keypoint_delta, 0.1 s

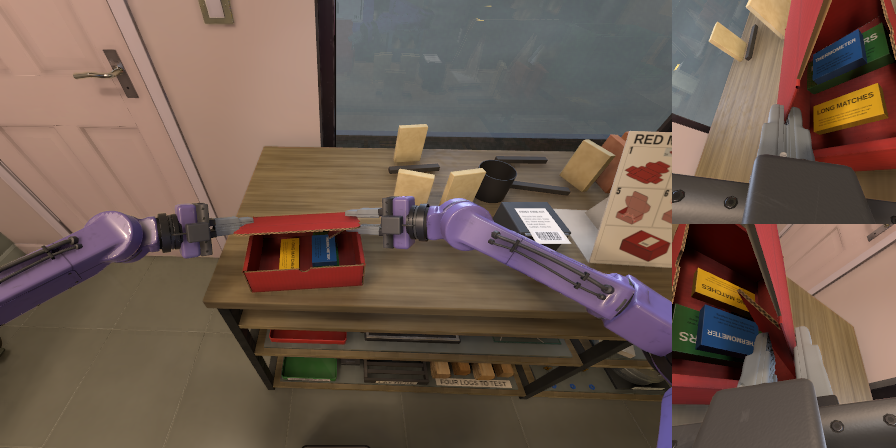R 36 419 415, -87 33 37, -5 -80 60, 21. L -184 417 404, 82 33 47, 3 80 -60, 2. Base. Head 0 46. Camera 1337, 0 72 70, 100 0 0

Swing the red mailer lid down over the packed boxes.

R499501500499494504500501498 L502503500500495503500502498 B500500500 E500500
